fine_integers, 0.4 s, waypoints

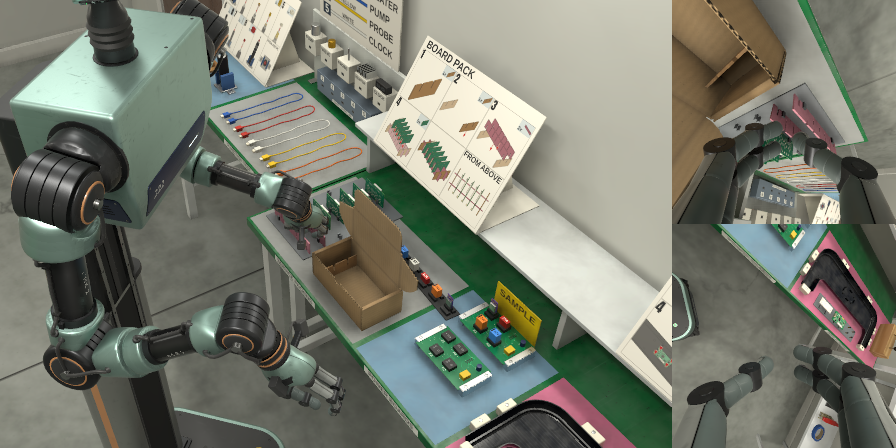R 440 -216 291, 47 15 -87, 89 -8 46, 20, tips 0 -19 145, 12 18 146, -12 18 146. L 234 378 106, -1 52 -85, -99 -14 -8, 10, tips 0 17 146, 12 -10 146, -12 -10 147. Base. Camera 656 -916 1341, -20 72 -67, 96 26 0
43994,-21634,29098,20521,19671,6666,1968,0,-1915,14522,1152,1762,14637,-1151,1762,14637,23440,37763,10595,-20493,17308,4978,1008,0,1742,14554,1152,-965,14645,-1151,-989,14660,0,0,0

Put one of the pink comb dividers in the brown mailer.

43933,-21607,29134,20516,19664,6672,2036,0,-1955,14513,1152,1806,14638,-1151,1806,14638,18633,41886,9169,-23543,12901,616,1000,0,1747,14550,1151,-923,14598,-1152,-946,14613,6,-7,3
